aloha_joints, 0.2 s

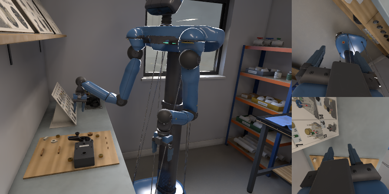R joints 45 10 112 -1 -113 66, 376 -513 999, 9 -11 -99, -93 35 -13, 48. L joints 5 -20 131 0 -111 -5, 300 234 940, 0 0 -100, 0 -100 0, 94. Torso joints 774. Base. Camera 1028 761 1541, -71 -64 -30, -68 73 4
[0.082, -0.351, 2.287, -0.002, -1.933, -0.080, 1.00, 0.783, 0.168, 1.949, -0.010, -1.975, 1.150, 0.51, 0.774, 0.000, 0.000, 0.000]

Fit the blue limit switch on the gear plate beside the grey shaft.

[0.083, -0.351, 2.287, -0.001, -1.933, -0.080, 1.00, 0.670, 0.194, 1.864, -0.005, -1.978, 1.284, 0.51, 0.774, 0.000, 0.000, 0.000]
